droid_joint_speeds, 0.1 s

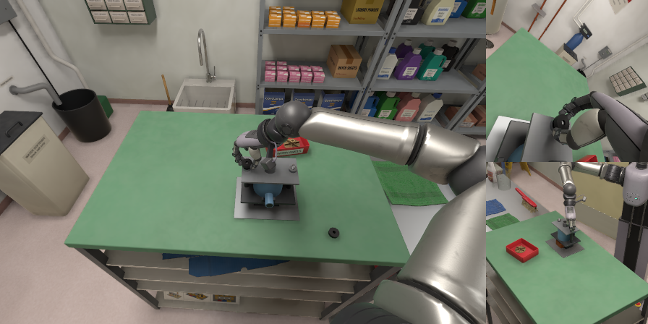R joints 122 70 56 112 -86 -46 7, 500 -195 160, 0 0 -100, 84 55 0, 20, tips 12 22 104, 20 55 105, 6 56 105, -8 36 47. Torso joints 828. Base. Head -22 48. Camera 124 -31 620, 62 -25 -74, -38 -93 0

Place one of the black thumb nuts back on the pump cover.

[0.00, 0.00, 0.00, 0.00, 0.00, 0.00, 0.00, 0.93, 0.000, 0.000, 0.000, 0.000, 0.000, 0.000, 0.000, 0.000, 0.000, 0.000, 0.000, 0.000, 0.000, 0.000, 0.000, 0.00, 0.00, 0.00]
